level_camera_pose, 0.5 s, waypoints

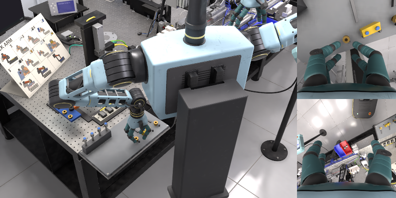R 397 684 1222, 0 100 0, -95 0 -30, 112, tips 19 -66 131, 19 66 131, -19 66 131, -19 -66 131. L -53 1125 1015, 0 100 -1, 91 0 42, 26, tips 19 22 131, 19 -21 131, -19 -22 131, -19 22 131. Base. Camera 1180, 0 67 75, 100 0 0
R599671555500600500405500470112t500500500i500500500m500500500r500500500 L487781504500600499591500542026t500500500i500500500m500500500r500500500 B500500500

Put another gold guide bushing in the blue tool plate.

L486790504500600500591500542027i500499500m500500499r500500499
